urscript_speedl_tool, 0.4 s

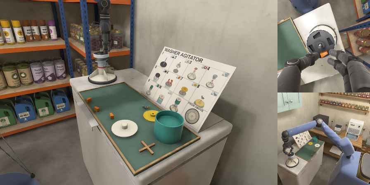R -203 246 1086, 0 100 -2, -13 2 99, 27, tips 0 -25 177, 15 26 178, -15 22 178. Base. Camera 453, 2 46 89, 100 -4 0

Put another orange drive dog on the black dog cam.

speedl(in_tool([-0.001, -0.002, -0.031, 0.00, 0.00, 0.00]), a=5)
rq_move(207)
set_thumb([0.000, 0.000, 0.000])
set_index([0.000, -0.003, -0.001])
set_middle([0.000, 0.003, 0.000])
set_base([0.000, 0.000, 0.000])
